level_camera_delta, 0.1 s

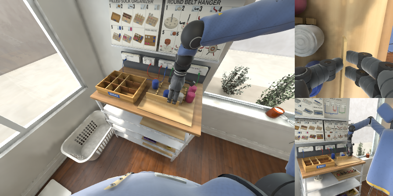R 158 460 417, -3 100 -5, -39 -6 -92, 0, tips 0 -11 176, 15 10 177, -15 10 178. Camera 547, 0 73 68, 100 0 0

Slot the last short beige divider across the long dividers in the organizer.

R500471501500500500500t500519491i500486494m500487494
